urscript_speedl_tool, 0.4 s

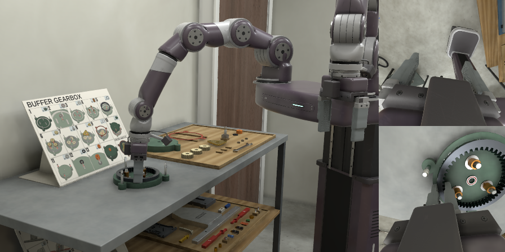R -157 452 1362, -5 100 1, -7 -2 100, 15. L 342 209 983, 0 100 0, -42 0 91, 94. Base. Camera 483, 0 20 98, 100 -1 0

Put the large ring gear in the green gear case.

speedl(in_tool([-0.001, 0.001, 0.006, 0.03, 0.02, 0.00]), a=5) # right
rq_move(175) # right
speedl(in_tool([0.000, 0.000, 0.000, 0.00, 0.00, 0.00]), a=5) # left
rq_move(0) # left
set_base([0.000, 0.000, 0.000])
